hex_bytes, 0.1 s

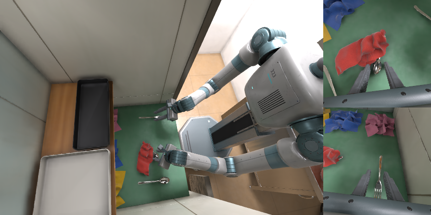R 78 982 368, -61 79 -2, -4 0 100, 40. L 89 1026 124, -34 93 15, 41 0 91, 45. Base. Camera 1850, 11 91 40, 99 -12 0

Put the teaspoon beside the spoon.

8257827C780D7CD7CCA5B80180080A800800800A6B800800800
